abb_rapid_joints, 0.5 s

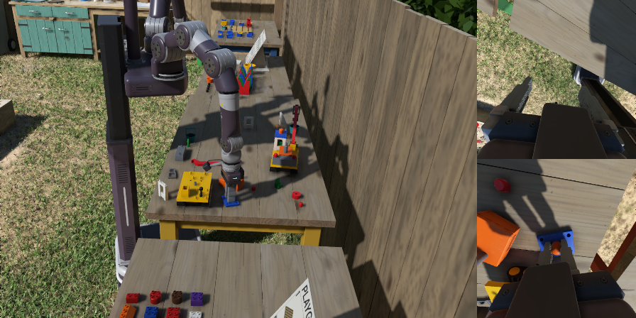R joints 62 65 37 71 3 8 -66, 234 -507 822, 0 0 -100, 4 -100 0, 19. L joints 66 24 28 102 0 26 -66, 208 514 1071, 0 0 -100, 0 -100 0, 94. Torso joints 884. Base. Camera -118 -1798 1677, 25 85 -46, 96 -26 4
T_ROB_R: MoveAbsJ [61.6,64.9,36.6,70.9,2.6,7.7,-66.5], vmax, fine, tool0;
T_ROB_R: g_MoveTo 19.0;
T_ROB_L: MoveAbsJ [65.6,23.5,28.5,102.5,-0.1,25.6,-65.5], vmax, fine, tool0;
T_ROB_L: g_MoveTo 94.0;
Set_torso [884.5];
Set_base [0.0,0.0,0.0];

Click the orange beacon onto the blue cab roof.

T_ROB_R: MoveAbsJ [61.5,67.6,36.1,68.7,2.8,7.7,-66.6], vmax, fine, tool0;
T_ROB_R: g_MoveTo 0.0;
T_ROB_L: MoveAbsJ [65.3,23.1,28.5,102.8,-0.2,25.5,-65.1], vmax, fine, tool0;
Set_base [0.1,0.0,0.0];
